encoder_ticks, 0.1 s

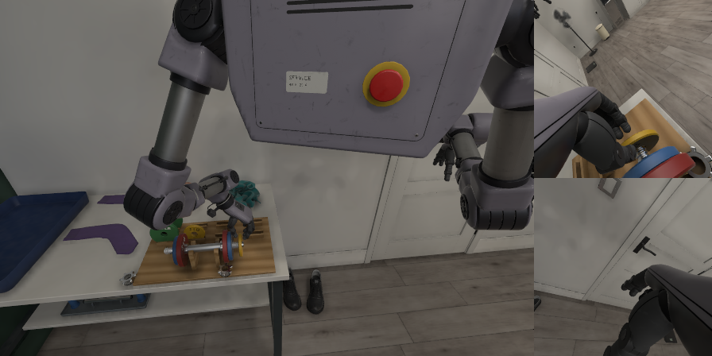R joints 9 16 99 15 -71 3, 531 -362 1147, 0 0 -100, 100 0 0, 96, tips 15 -12 123, 26 105 124, 5 106 125, -16 106 122, -40 102 103. L joints -26 19 101 48 -65 -79, 219 302 940, -3 12 -99, -32 94 13, 18, tips 16 -29 124, 22 -63 125, 5 -62 125, -12 -61 122, -30 -58 109. Torso joints 773. Base. Camera -405 -18 1590, 82 28 -51, 31 -95 -2
2149,2233,3176,2221,1244,2079,96,15,-12,123,26,105,124,5,106,125,-16,106,122,-40,102,103,1748,2265,3194,2594,1313,1152,18,16,-29,124,22,-63,125,5,-62,125,-12,-61,122,-30,-58,109,773,0,0,2048

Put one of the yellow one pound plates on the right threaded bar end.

2149,2233,3176,2221,1243,2079,96,15,-12,123,26,105,124,5,106,125,-16,106,122,-40,102,103,1748,2215,3227,2456,1270,1222,18,15,-30,125,22,-63,126,5,-63,125,-13,-64,122,-32,-64,109,773,0,0,2048
